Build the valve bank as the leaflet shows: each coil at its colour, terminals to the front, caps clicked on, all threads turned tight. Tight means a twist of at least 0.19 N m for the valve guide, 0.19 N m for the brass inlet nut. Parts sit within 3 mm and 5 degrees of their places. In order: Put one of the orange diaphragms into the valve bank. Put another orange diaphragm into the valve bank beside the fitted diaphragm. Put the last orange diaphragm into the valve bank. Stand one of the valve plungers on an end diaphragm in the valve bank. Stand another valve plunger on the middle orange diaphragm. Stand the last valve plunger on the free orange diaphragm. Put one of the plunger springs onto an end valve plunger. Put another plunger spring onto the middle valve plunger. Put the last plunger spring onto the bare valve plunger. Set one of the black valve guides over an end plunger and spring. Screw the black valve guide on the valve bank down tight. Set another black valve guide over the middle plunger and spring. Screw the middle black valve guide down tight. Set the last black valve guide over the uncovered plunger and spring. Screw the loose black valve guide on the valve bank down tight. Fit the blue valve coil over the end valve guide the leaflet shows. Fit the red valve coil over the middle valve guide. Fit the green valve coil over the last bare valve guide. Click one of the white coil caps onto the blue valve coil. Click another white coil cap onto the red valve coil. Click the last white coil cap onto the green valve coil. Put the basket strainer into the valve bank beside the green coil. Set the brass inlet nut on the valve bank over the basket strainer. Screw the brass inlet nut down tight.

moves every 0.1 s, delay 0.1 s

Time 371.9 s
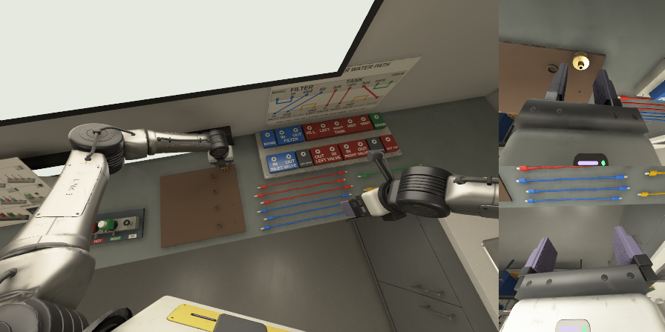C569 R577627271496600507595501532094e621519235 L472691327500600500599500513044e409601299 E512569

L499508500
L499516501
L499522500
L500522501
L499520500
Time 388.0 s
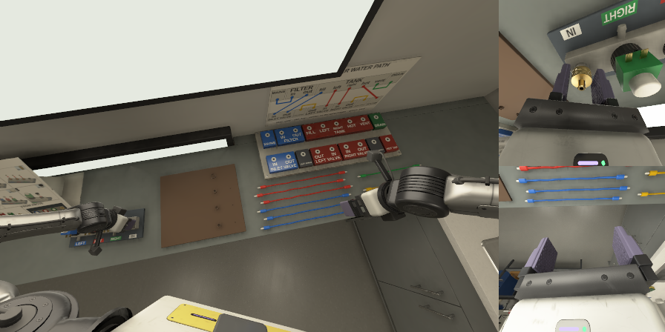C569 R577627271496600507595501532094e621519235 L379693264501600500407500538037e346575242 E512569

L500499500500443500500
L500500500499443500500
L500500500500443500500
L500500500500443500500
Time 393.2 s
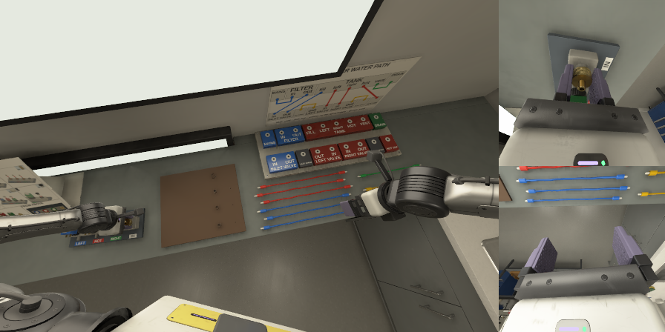C569 R577627271496600507595501532094e621519235 L379693264500600500499500400029e346575242 E512569

L500500501500557500500
L500500501500557500500
L500500501500557500500e500498504
L500500501500557500500
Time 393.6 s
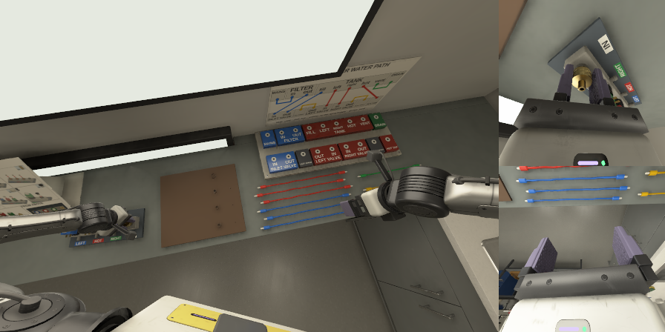C569 R577627271496600507595501532094e621519235 L379693264500600500427500432029e346575242 E512569

L500500501500561500500
L500500501500560500500
L500500501500557500500
L500500501500557500500
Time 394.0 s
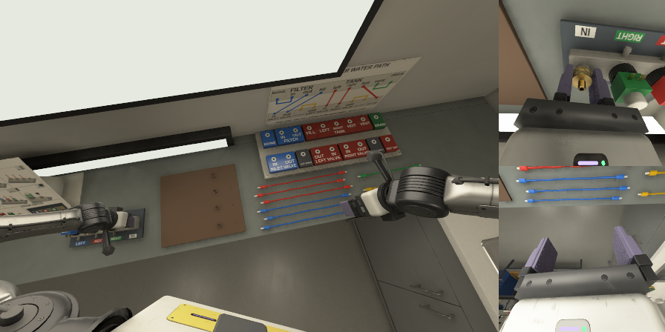C569 R577627271496600507595501532094e621519235 L379693264500600500400500496029e346575243 E512569

L500500501500553500500
L500499501500534500500
L500499501500514500500
hold
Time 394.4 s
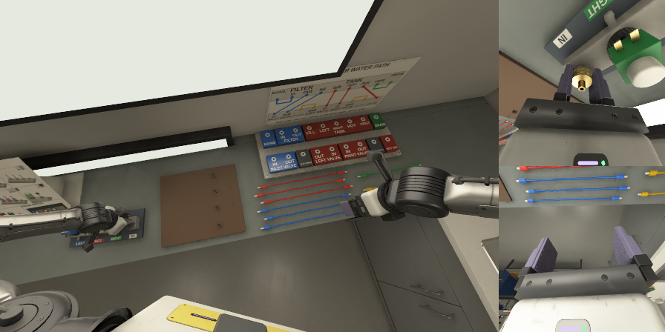C569 R577627271496600507595501532094e621519235 L379693264500600500427501568029e346575243 E512569

hold
L500499501501500500510
L500499501501500500508
hold
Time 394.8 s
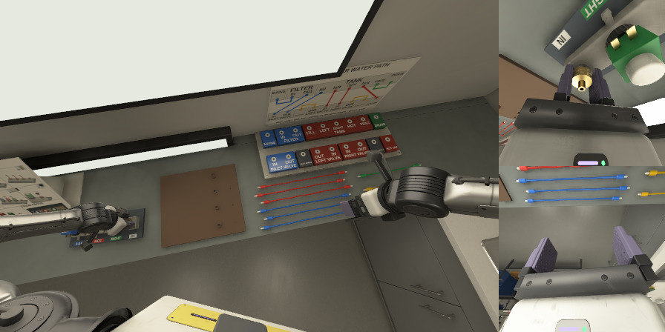C569 R577627271496600507595501532094e621519235 L379693264501600500428500570029e346575243 E512569

hold
hold
hold
L500501499500496500500
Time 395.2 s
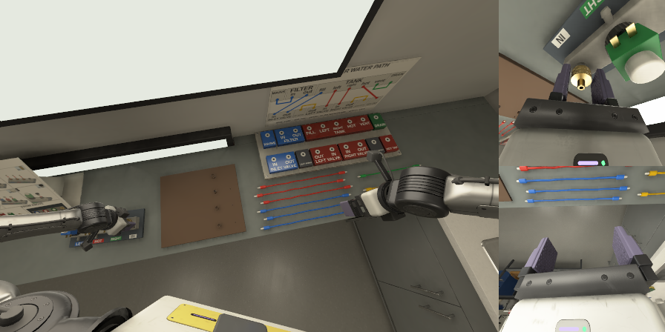C569 R577627271496600507595501532094e621519235 L379693265500600500428500570037e346575243 E512569

L500500499499477500500
L500500500499457500500
L500500500500446500500
L500501499500444501500
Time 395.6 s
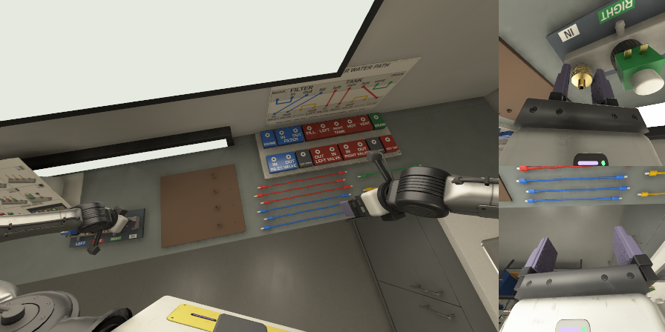C569 R577627271496600507595501532094e621519235 L379693264500600500407500536037e346575243 E512569

L500500500500443500500
L500500500500442500500
L499500500500443500500
L500500500500443500500
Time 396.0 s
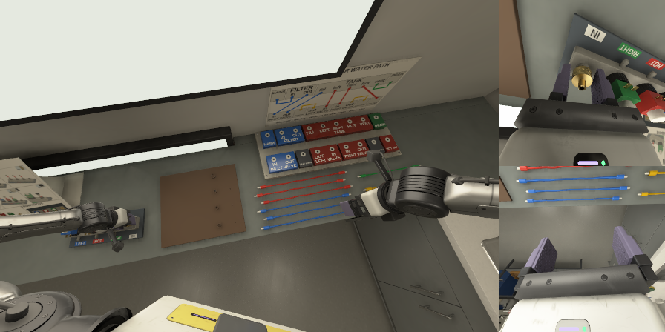C569 R577627271496600507595501532094e621519235 L379693264500600500410500457037e346575242 E512569

L500500500500443500500
L500500500500443500500
L500500499500443500500
L500500500500443500500
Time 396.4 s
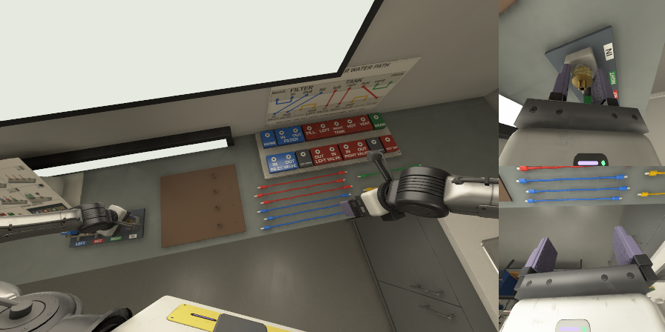C569 R577627271496600507595501532094e621519235 L379693264500600500459500409037e346575242 E512569

L500500500500442500500
L500500500500443500500
L501500500500443500500
L500500500500443500500
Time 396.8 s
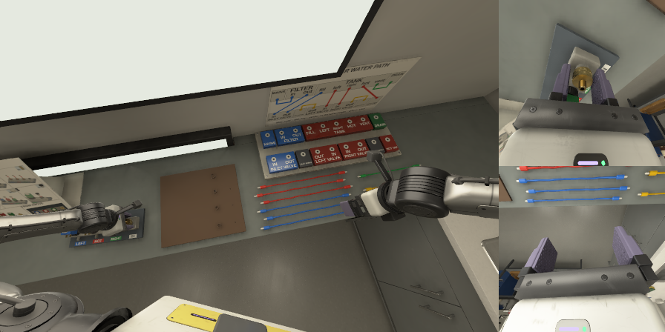C569 R577627271496600507595501532094e621519235 L379693264500600500547500412037e346575242 E512569

L500500500500443500500
L500500500500443500500
L500500500500443500500
L500500500500443500500
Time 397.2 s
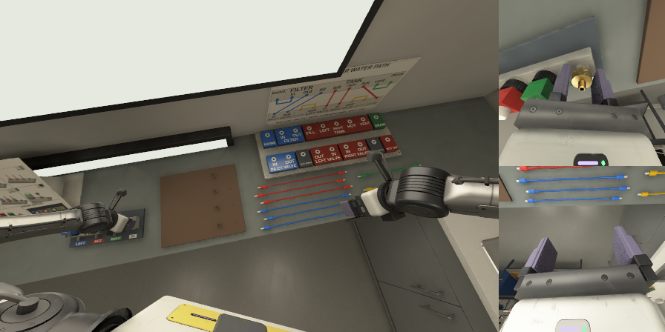C569 R577627271496600507595501532094e621519235 L379693264500600500593500464037e346575242 E512569

L500500500500443500500
L500500500500443500500
L500500500500443500500
L500500500500443500500
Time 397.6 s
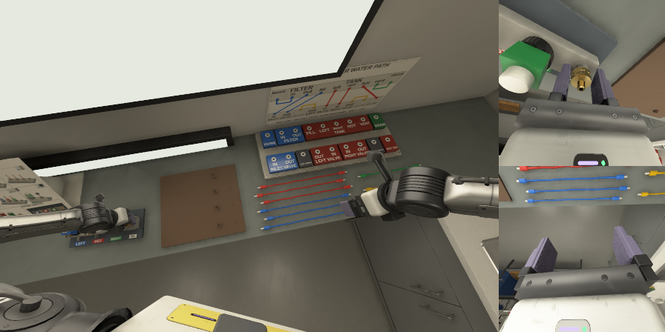C569 R577627271496600507595501532094e621519235 L379693264500600500590500543037e346576242 E512569

L500500500500443500500
L500500500500443500500
L500500500500443500500
L500500500501446500500
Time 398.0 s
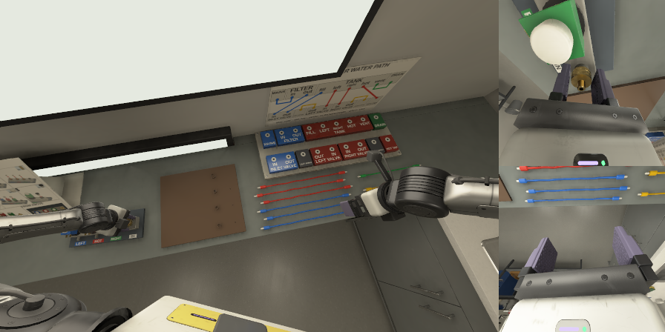C569 R577627271496600507595501532094e621519235 L379693264500600500521500598037e346576241 E512569

L500500500500465500500
hold
L500500500500498500500
L500500500500500500482
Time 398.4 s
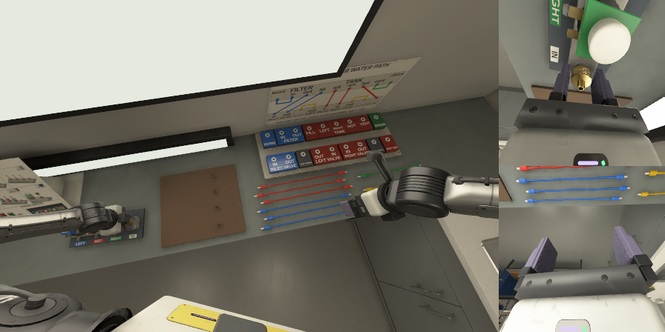C569 R577627271496600507595501532094e621519235 L379693265500600500480500598037e346576241 E512569

hold
hold
hold
hold
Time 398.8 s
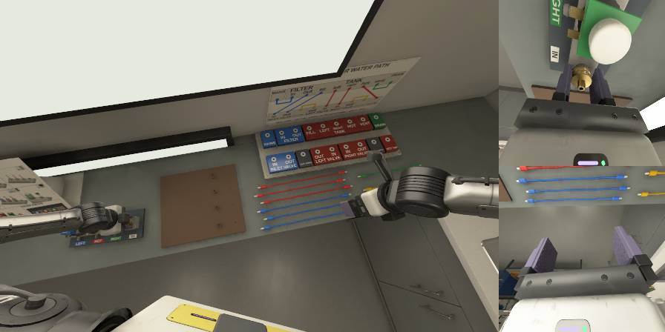C569 R577627270496600507595501532094e621519235 L379693264500600499480501598030e346576241 E512569

hold
L500500501501504500500
L500500501501523500500
L500500501500544500500
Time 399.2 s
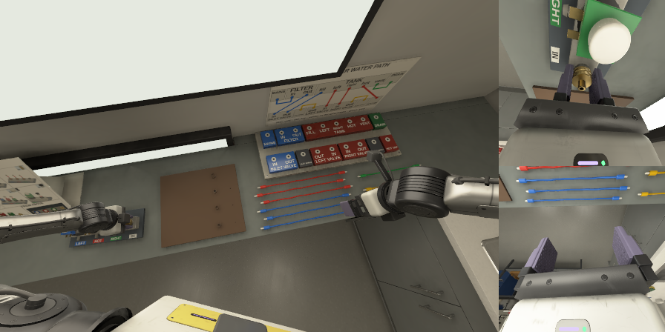C569 R577627271496600507595501532094e621519235 L379693264500600500485500599029e346576241 E512569

L500500501500555500500
L500500501501557500500
L500500501500557500500
L500500501500557500500
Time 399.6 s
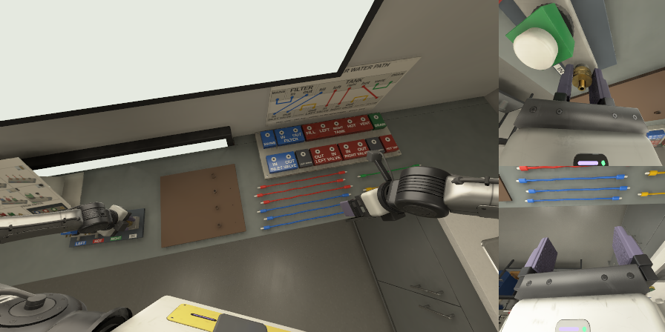C569 R577627271496600507595501532094e621519235 L379693264500600500558500582029e346576241 E512569

L500500501500557500500
L500500501500558500500
L500500501500558500500
L500500501500558500500
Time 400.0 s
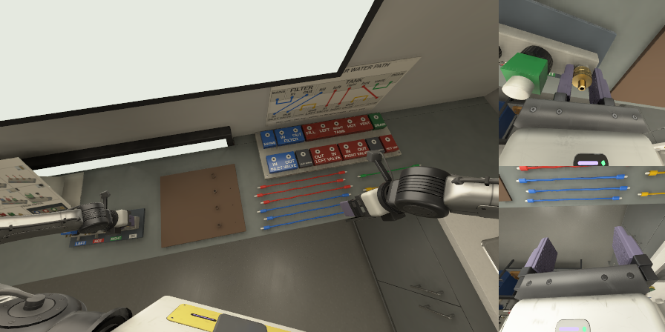C569 R577627271496600507595501532094e621519235 L379693264500600500599500514029e346576241 E512569

L500500501500557500500
L500500501500557500500e500498504
L500500501500557500500
L500500501500562500500
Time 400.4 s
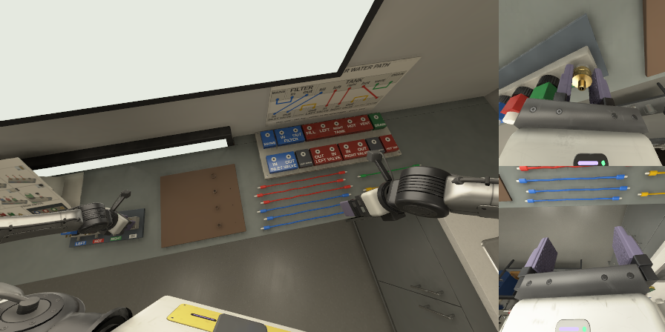C569 R577627271496600507595501532094e621519235 L379693264500600500582500442029e346575242 E512569

L500500501500561500500
L500500501500558500500
L500500501500557500500
L500500501500556500500
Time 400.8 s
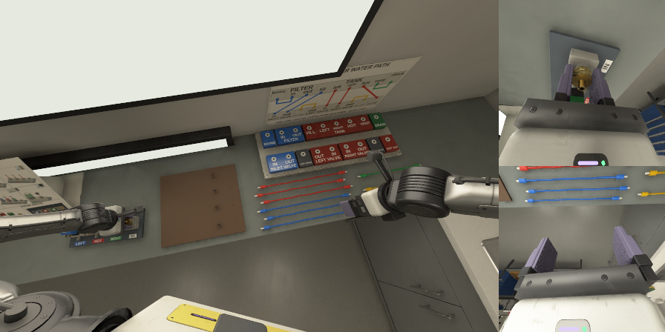C569 R577627271496600507595501532094e621519235 L379693264500600500508500400029e346575242 E512569

L500499501500550500500
L500499501500544500500
L500499501500540500500
L500499501500540500500
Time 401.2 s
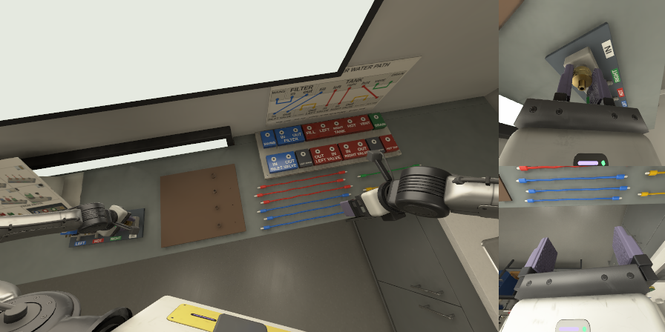C569 R577627270496600507595501532094e621519235 L379693264500600500443500418029e346575242 E512569

L500499501500540500500
L501499500500538500500
L501500500500529500500
L500500500500519500500
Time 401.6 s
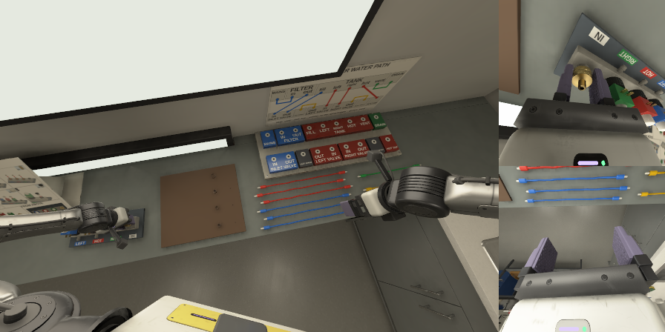C569 R577627271496600507595501532094e621519235 L379693264500600500409500458030e346575242 E512569

L500500500500511500500
L501500500500507500500
L500500500500505500500
L500500500500504500500
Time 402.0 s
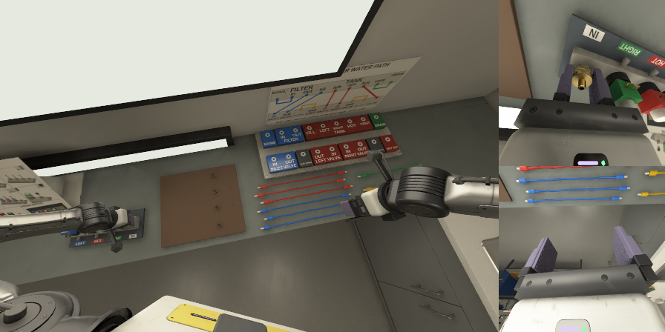C569 R577627271496600507595501532094e621519235 L379693264500600500404500471029e346575242 E512569

L500500500500504500500
L500500500500504500500
L500500500500503500500
hold
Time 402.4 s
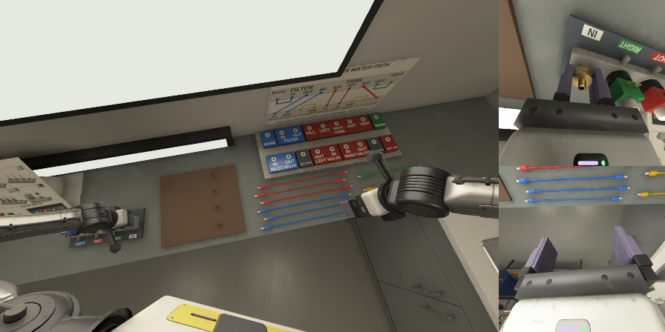C569 R577627271496600507595501532094e621519235 L379693264500600500403500475029e346575242 E512569

hold
L500500500500505500500
L500500500500509500500
L500500500500508500500
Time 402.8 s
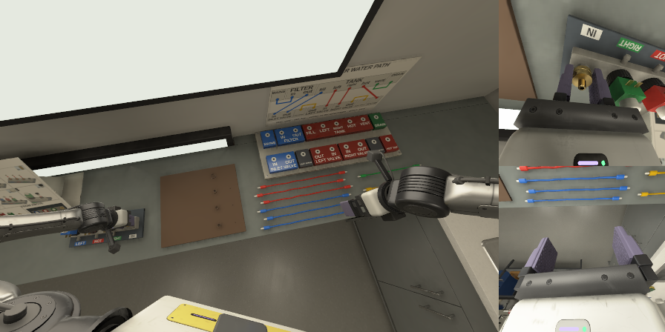C569 R577627271496600507595501532094e621519235 L379693264500600500402500480029e346575242 E512569

hold
hold
L500500499500500500510
hold
hold
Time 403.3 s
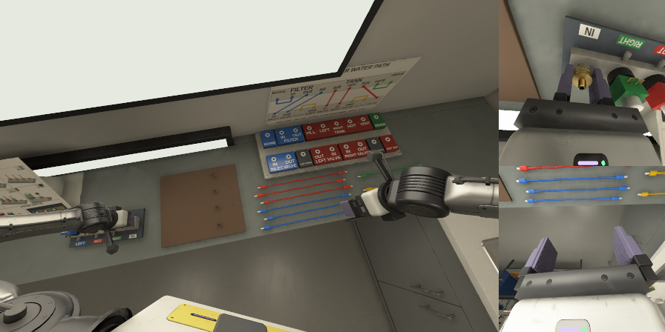C569 R577627271496600507595501532094e621519235 L379693264500600500401500484029e346575242 E512569

hold
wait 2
L500500500500500500480
hold
hold
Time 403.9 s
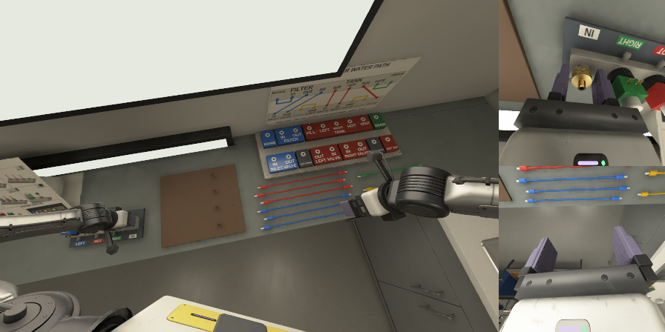C569 R577627271496600507595501532094e621519235 L379693264500600500401500484039e346575242 E512569

hold
hold
hold
L500500501500505500500
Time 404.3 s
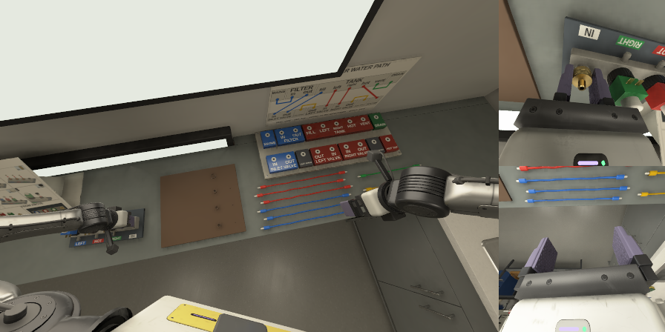C569 R577627271496600507595501532094e621519235 L379693264500600500401500484029e346575242 E512569

L500500501500513500500
L500500500500520500500
L500500500500524500500
L500500499500521500500
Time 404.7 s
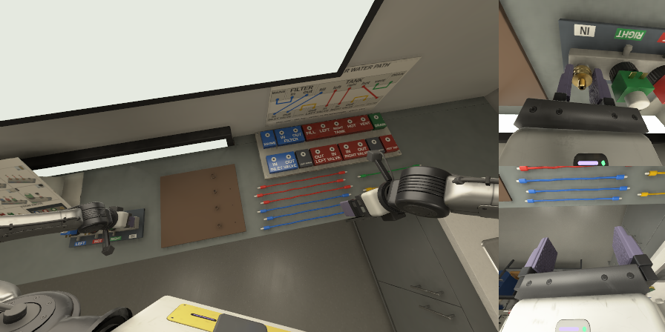C569 R577627271496600507595501532094e621519235 L379693264500600500400500502029e346575242 E512569

L500500500500513500500
L500500500500506500500
L500500500500504500500
L500500500500504500500
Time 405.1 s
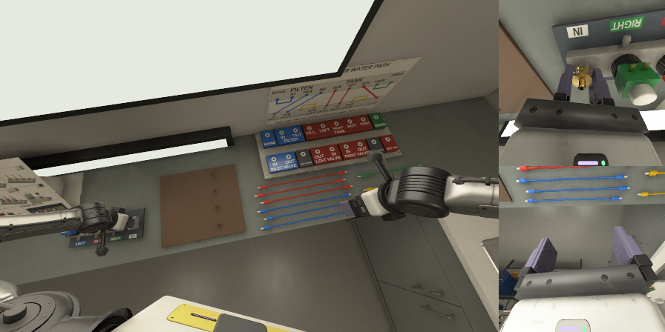C569 R577627271496600507595501532094e621519235 L379693264500600500402500519029e346575243 E512569

L500500500500505500500
L500500500500505500500
L500500500500505500500
L500500500500505500500
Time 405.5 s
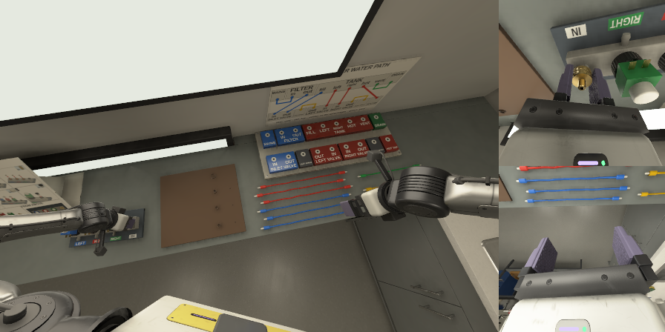C569 R577627271496600507595501532094e621519235 L379693264500600500403500524029e346575243 E512569

L500500500500505500500
L500500500500505500500
L500500500500505500500
hold
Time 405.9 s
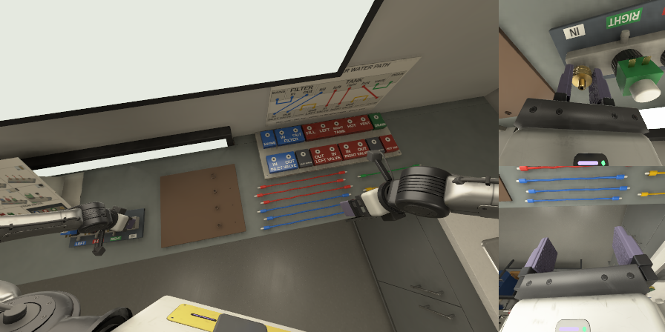C569 R577627271496600507595501532094e621519235 L379693264500600500404500529029e346575243 E512569

hold
L500500500500502500510
hold
hold
hold
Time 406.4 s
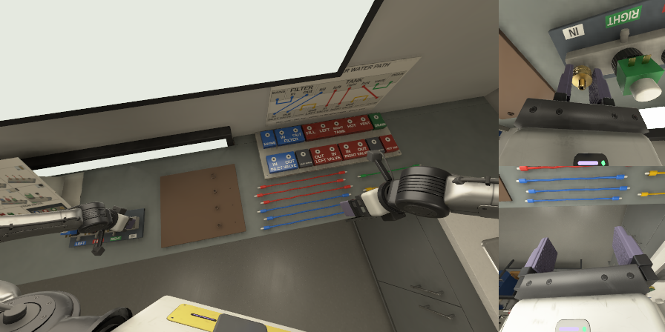C569 R577627271496600507595501532094e621519235 L379693264500600500405500531031e346575243 E512569

hold
hold
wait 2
L500487499
L500476499500502500500
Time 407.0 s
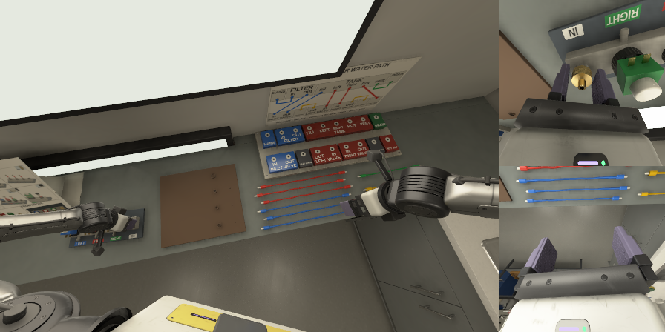C569 R577627271496600507595501532094e621519235 L379693264500600500405500532039e346575243 E512569

L498474500500510500500
L499480500500519500500
L499485500500527500500
L498490500500530500500
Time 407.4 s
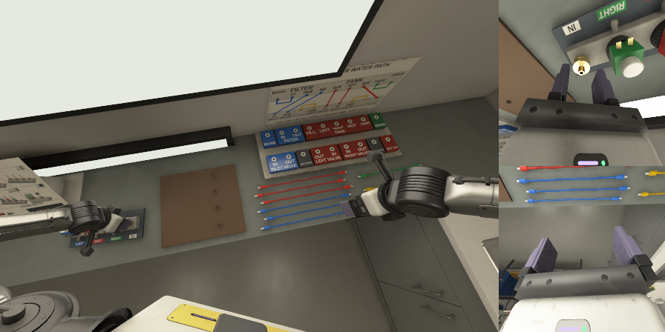C569 R577627271496600507595501532094e621519235 L379685264500600500408500540039e345568239 E512569

L498494500500522500500
L500497500500512500500
L500499499500506500500
L499499499500505500500
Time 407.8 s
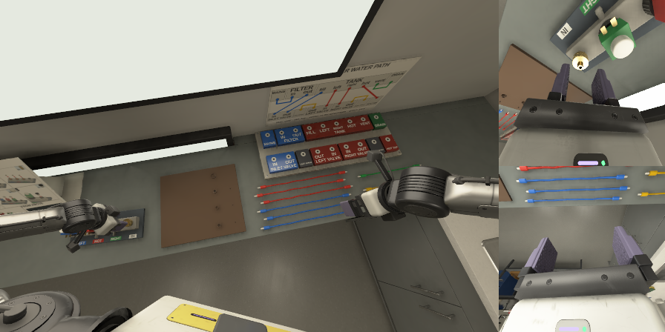C569 R577627271496600507595501532094e621519235 L378681264500600500428500570039e344565238 E512569

L499499499500505500500
L500499500500504500500
L500499500500504500500
L499498500500505500500
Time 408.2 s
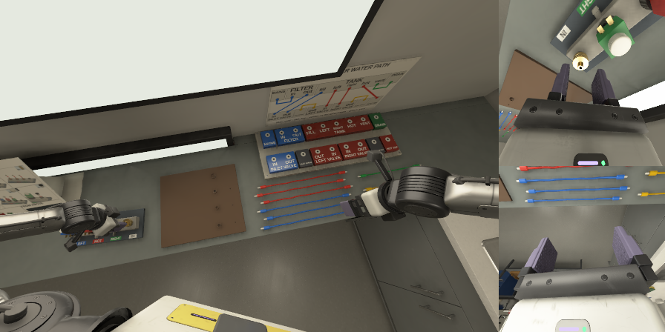C569 R577627271496600507595501532094e621519235 L378680264500600500433500575039e344564238 E512569

L499498500500505500500
L500499500500505500500
Re500499500 L499499500500505500500e501495506
Re500499500 L498498500500505500500e502493510
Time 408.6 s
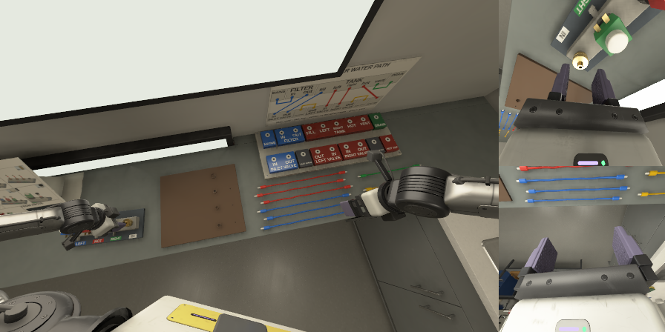C569 R577627271496600507595501532094e621519235 L378680264500600500438500578039e344564238 E512569

Re500499500 L499498499500505500500e503492512
L500499500500506500521e503492513
L500499500500506500500e504494514
L499499500500507500500e504491515
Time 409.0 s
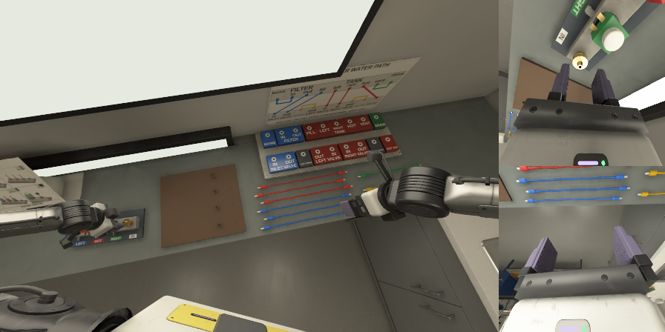C569 R577627271496600507595501532094e621519235 L378679264500600500445500583039e345561242 E512569

L499498500500508500500e504492513
L500499499500508500500e504494512
L500498499500507500500e504492512
L499498499500507500500
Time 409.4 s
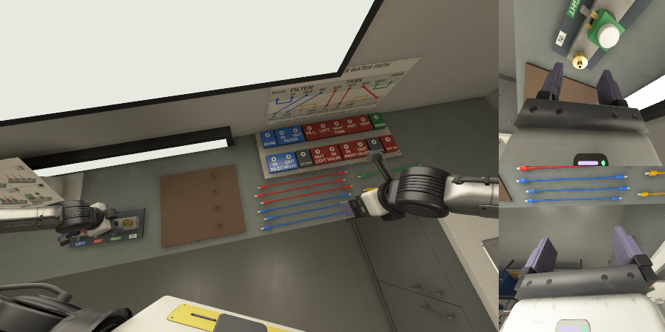C569 R577627271496600507595501532094e621519235 L377679264500600500454500589060e347558247 E512569

L499498500500507500500e504494510
L499498500500508500500
L499497500499513500500
L497495499500522500500
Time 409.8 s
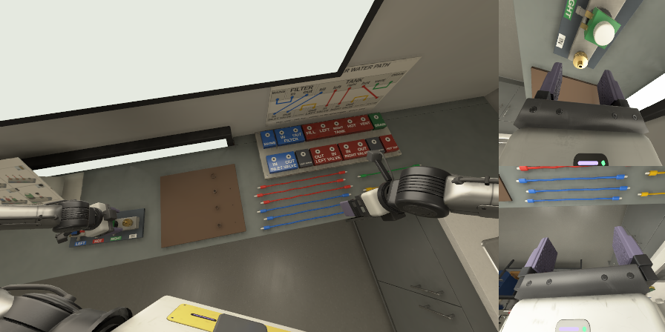C569 R577627271496600507595501532094e621519235 L377678264500600500463500593060e349556251 E512569

L496493498500530500500
L495492497500533500500
L495492498499534500500
L495493498499534500500
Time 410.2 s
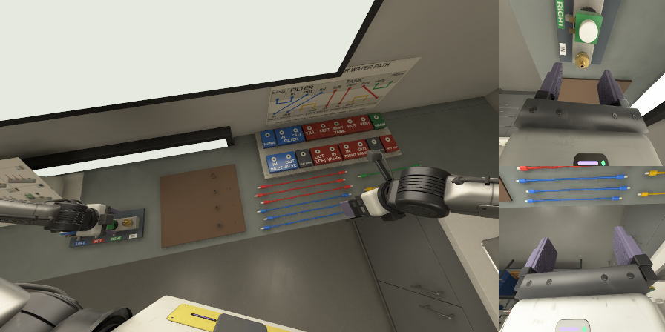C569 R577627271496600507595501532094e620519235 L375675263500600500501500600060e355550262 E512569

L494493498500534500500
L494493497500533500500
L493493498500533500500
L494494498500533500500
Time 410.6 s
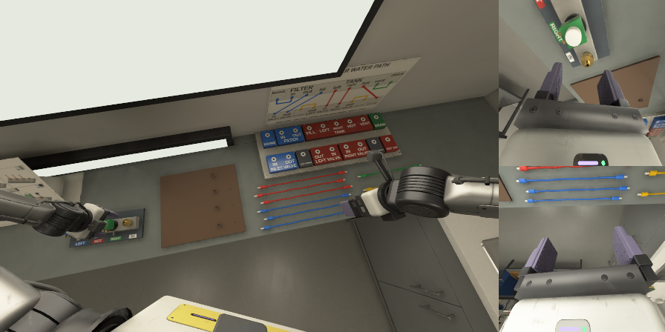C569 R577627270496600507595501532094e620519235 L373672262500600500548500588060e361546271 E512569

L493494498500534500500
L493494497500534500500
L493494498500534500500
L493494498500533500500
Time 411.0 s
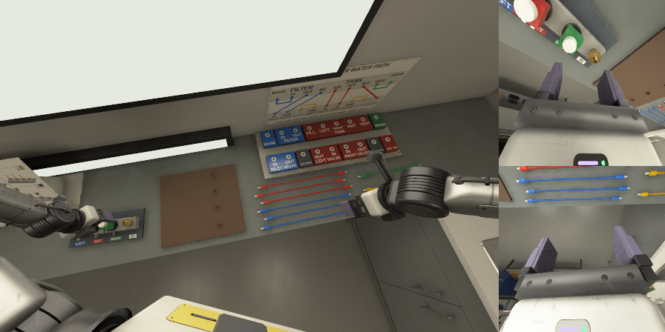C569 R577627271496600507595501532094e620519235 L370670261500600500583500555060e366543277 E512569

L488491496500529500500
L478485492500522500500e503487499
L471485489500513500500e495487490
L473494490e490495487
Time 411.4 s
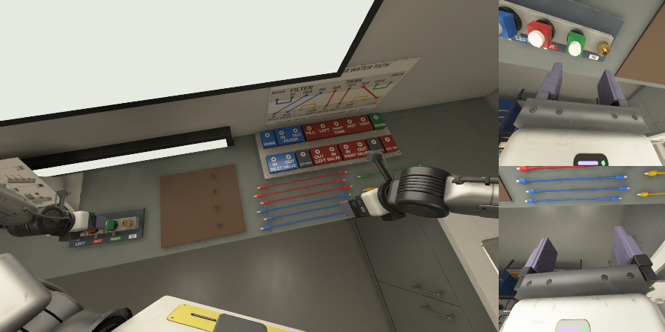C569 R577627271496600507595501532094e620519235 L365666259500600500598500518060e370541280 E512569

L481503492
L489504495
L494502498
hold
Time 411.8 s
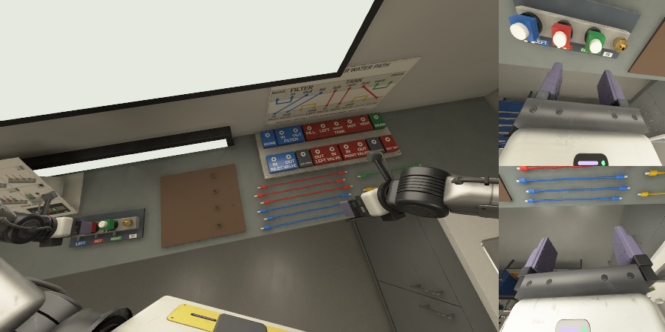C569 R577627271496600507595501532094e621519235 L356665256500600500599500513060e366540275 E512569

hold
hold
hold
hold
